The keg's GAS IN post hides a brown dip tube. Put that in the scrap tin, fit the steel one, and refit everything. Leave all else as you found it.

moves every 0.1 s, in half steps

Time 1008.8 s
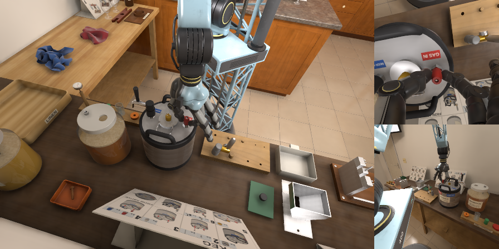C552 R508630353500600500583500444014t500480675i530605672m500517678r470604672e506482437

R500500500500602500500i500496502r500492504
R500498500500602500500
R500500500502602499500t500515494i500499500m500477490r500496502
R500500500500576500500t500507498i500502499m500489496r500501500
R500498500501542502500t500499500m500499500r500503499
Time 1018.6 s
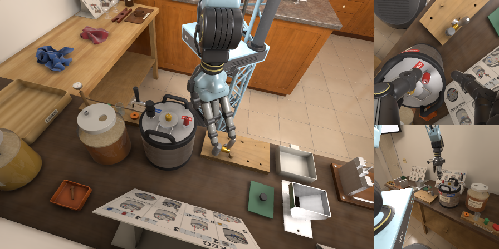C552 R522618351499600502549502413059t500458676i530625657m500540678r470623658e519477440

R561506495501462502500t500487500m500512500
R558510494503462501500t500489500m500511500r500501499
R554514493503464501500
R552520494503464501500
R550524495501464502500
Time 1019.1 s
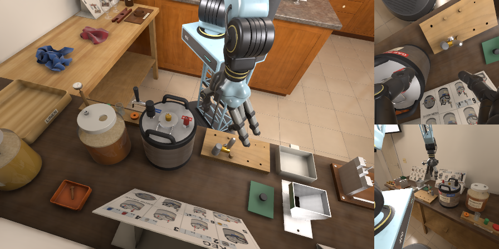C552 R536621349496600503574504433087t500444676i530625657m500554678r470625657e521479435

R549532496501462502500
R544540496501462502500
R538550496503464501500
R531560497501464502500
R523574498501466502500
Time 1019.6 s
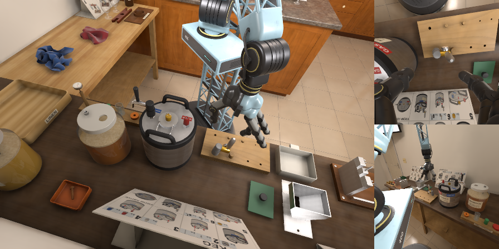C552 R546630348494600503590507458087t500444676i530625657m500554678r470625657e521484425

R515584500501468502500
R506584499501480502500
R503580501
R501568502
R499558503
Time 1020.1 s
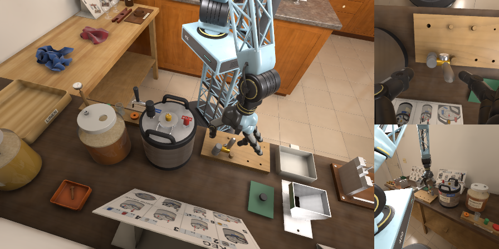C552 R549650348492600503596508475087t500444676i530625657m500554678r470625657e521494411

R498546501
R498534501
R501518502
R501506502
hold
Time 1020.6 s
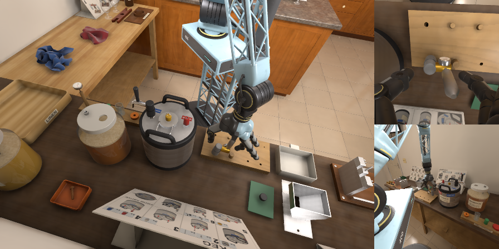C552 R549659348492600503596508475088t500444676i530625657m500554678r470625657e522497407

hold
R500512500t500502500m500499500
R500526500t500503500m500495500r500499501
R500534500501498502500t500511499i500497503m500483498r500496503
R501534497502498504500t500502500i500500499m500496500r500499500
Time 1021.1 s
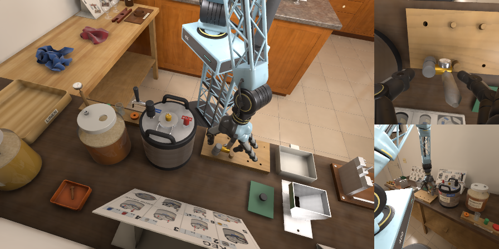C552 R549663348492600503596508475083t500445676i530625657m500552678r470625657e523500404

R502530499502498504500t500498500m500504500r500501499
R500524500i500503497
R498514501t500497500i500503497
Ri500503497
Ri500503497
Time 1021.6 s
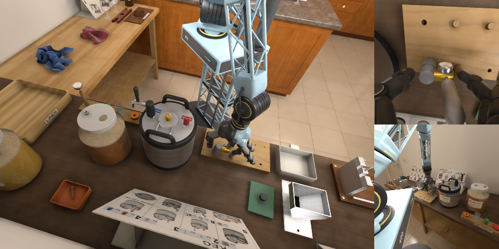C552 R549669348490599504596510476083t500446676i530620661m500552678r470625657e525503400

Rt500502500i500504496m500498500
Rt500505500i500505495m500495500
hold
Rt500505500m500495500
Rt500505500m500495500
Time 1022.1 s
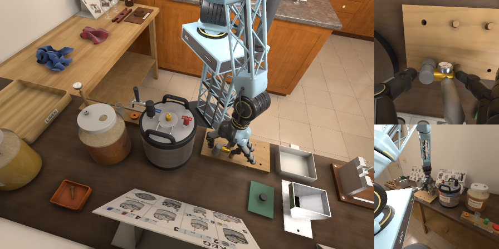C552 R549669348490599504596510476075t500450676i530619662m500548678r470625657e525503400

Rt500505500m500495500
Rt500505500m500495500
Rt500505500m500495500
Rt500505500m500495500
Rt500501500m500495500
Rt500501500m500499500
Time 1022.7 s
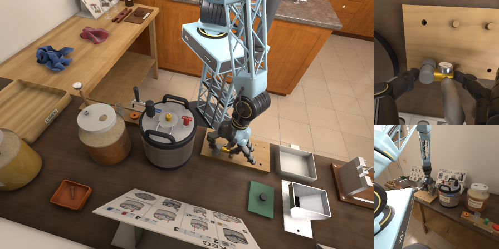C552 R549669348490599504597510476062t500456676i530619662m500540678r470625657e525503400

Rt500516497i500503497m500477494r500496503
Rt500531491i500499500m500456483r500493506
Rt500541485i500496503m500442472r500493506
Ri500495504m500444473r500492506
Rt500541485i500496503m500442472r500492506
Ri500498502r500492506
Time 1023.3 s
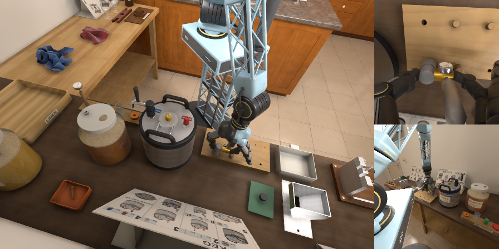C552 R549669348490599504596510476057t500459675i530611668m500539677r470616664e525503400

Ri500498501r500492505
Ri500498501r500492505
Ri500499501r500492505
R502488499r500492505
R502472499
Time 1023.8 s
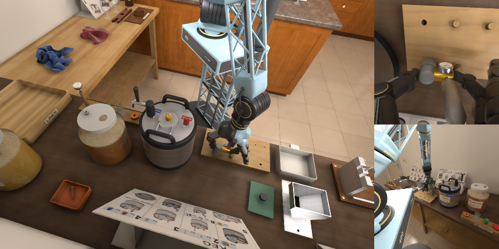C552 R549668348490599504596511476057t500459675i530607671m500539677r470603673e525503401

R500454500
R501442502
R498430501
R498418501501500497500
R496406500
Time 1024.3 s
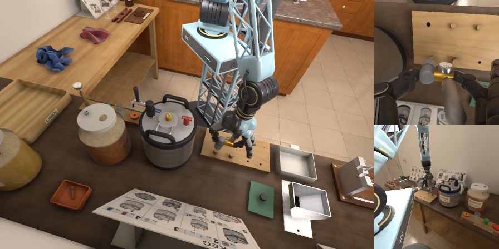C552 R549656348490599503597510476057t500459675i530608670m500539677r470599675e523494410

R492396501500502496500
R490390502498502496500
R486388502498502495500
R479388503499502494500
R472390501
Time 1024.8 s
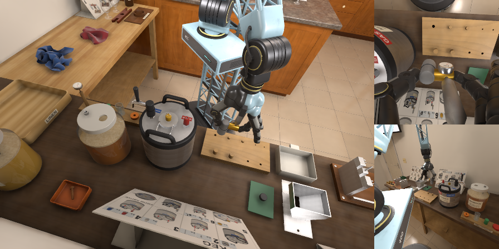C552 R547629348494600501597506475057t500459675i530608670m500539677r470599675e520482429

R460396503500502496500
R445404505499502494500
R424426506e495476562
R409456508498502496500
R407482508498502496500
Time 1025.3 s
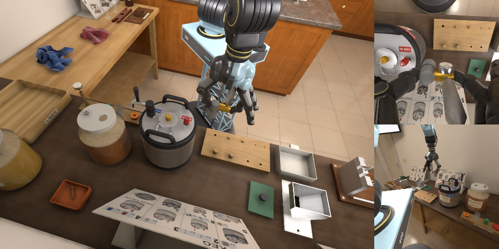C552 R533607349498600501596502474057t500459675i530608670m500539677r470599675e518475446

R411496507
R422502506501502497500
R437508506
R456514504
R476522504
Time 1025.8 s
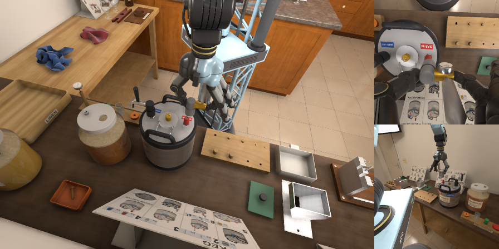C552 R513607351501600500596499472057t500459675i530608670m500539677r470599675e513475448

R492520501
R500512500
R501502502498500501500
R501498502
hold
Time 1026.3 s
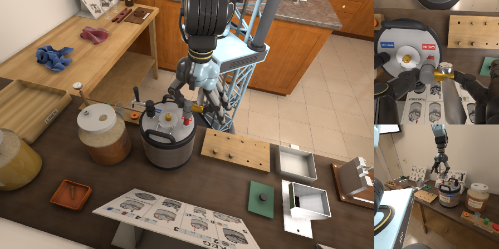C552 R512610351500600500596500472057t500459675i530608670m500539677r470599675e512476447

R500500500
R501508502
R501518502
R501522502
R500522500
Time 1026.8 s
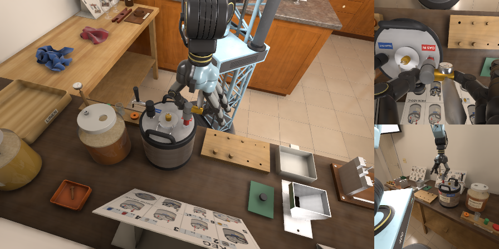C552 R513613351500600500596500472057t500459675i530608670m500539677r470599675e511477446

R500518500
R501516502
R499510503
hold
hold
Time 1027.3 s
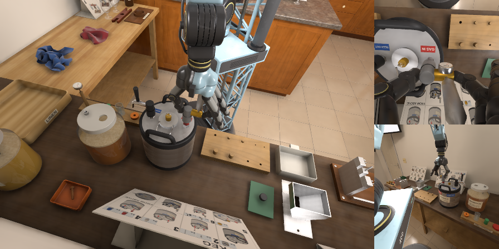C552 R513617352500600500596500472057t500459675i530608670m500539677r470599675e510478444

R500498500
hold
R500504500
R500512500
R498520501501500497500
R498524501
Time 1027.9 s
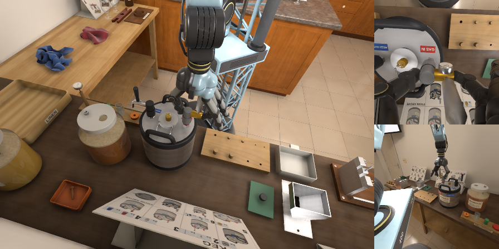C552 R512619351501600500596499472057t500459675i530608670m500539677r470599675e509478443

R499526503
R499528503499500498500
R499526503
R499524503
R501514502
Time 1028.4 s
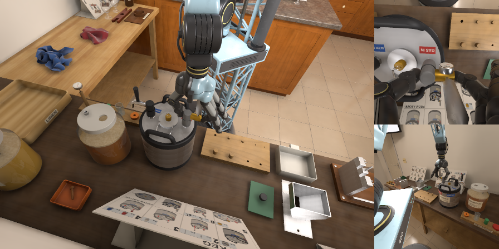C552 R512622351501600499596499473057t500460674i530608670m500540677r470599675e508479441

R502506504
R502498504502500499500
R503492503501500502500
R503488501
hold
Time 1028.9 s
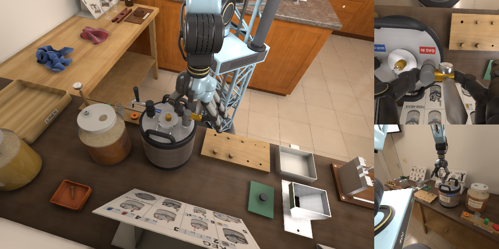C552 R512621351500600500596500473057t500459675i530608670m500539677r470599675e508479441

R501490502
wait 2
R501494502
R501498502t500531491m500454482
Rt500511498m500483497
Rt500499500m500500501
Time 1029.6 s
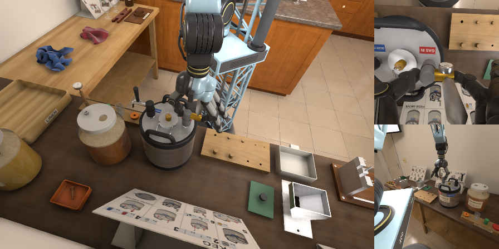C552 R512621351500600500596499473058t500459675i530608670m500539678r470599675e508479441

hold
Rm500500499
Rt500500499m500500499
Rt500498500m500502500
Rt500493500i500505496m500506500r500508495
R500498500t500489501i500509494m500511500r500515491
R500484500t500488501i500509493m500511500r500515490
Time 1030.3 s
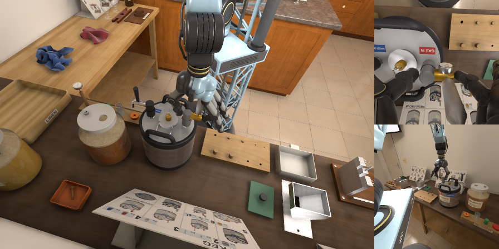C552 R513621352500600500596500473072t500451675i530612668m500547678r470606671e508479441

R500464500t500492501i500511491r500514490
R501446502t500496500i500509493r500510491
R499438503i500507494m500501500r500512490
R500428500
R500420500r500507494
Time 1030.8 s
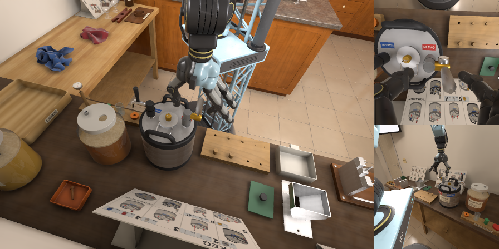C552 R513608352500600500596500473087t500444676i530624658m500554678r470622660e512475448

R501410502
R504410509
R514426527
R523448547
R529472555
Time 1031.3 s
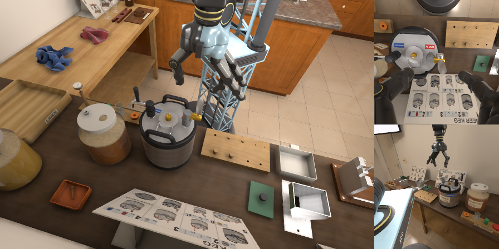C552 R515589356500600499596500472087t500444676i530624657m500554678r470625657e522470461

R529488555
R523498547
R519500538
R512500523
R504500509
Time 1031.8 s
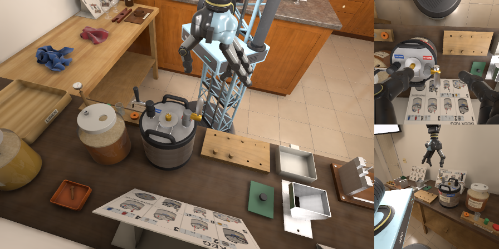C552 R521587367500600499596500472087t500444676i530624657m500554678r470625657e531467470

hold
hold
hold
hold
hold
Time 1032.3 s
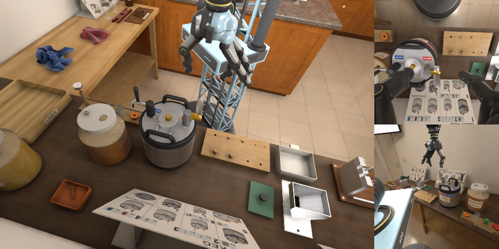C552 R521588367500600500596500472087t500444676i530624657m500554678r470625657e531467470

hold
hold
hold
hold
hold
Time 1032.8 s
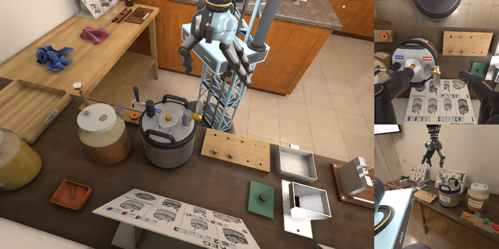C552 R521588367500600500596500472087t500444676i530624657m500554678r470625657e531467470

done
